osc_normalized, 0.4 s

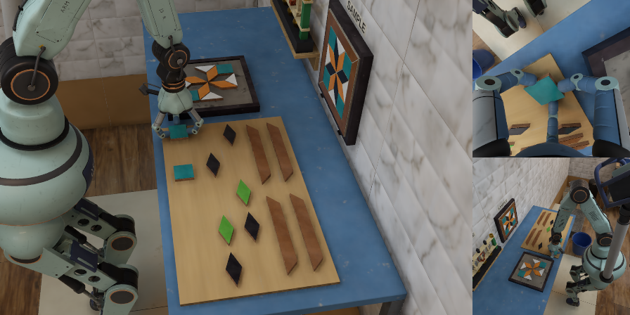R 291 71 15, 0 0 -100, 87 50 0, 41, tips 0 -33 134, 17 10 128, -26 20 134. Base. Camera 249 -1085 1003, 13 71 -69, 99 -17 1

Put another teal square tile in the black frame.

[0.000, 0.004, 0.046, 0.000, 0.000, 0.000, 0.63, 0.000, 0.000, 0.000, 0.007, 0.004, 0.004, -0.003, -0.002, 0.006, 0.000, 0.000, 0.000]
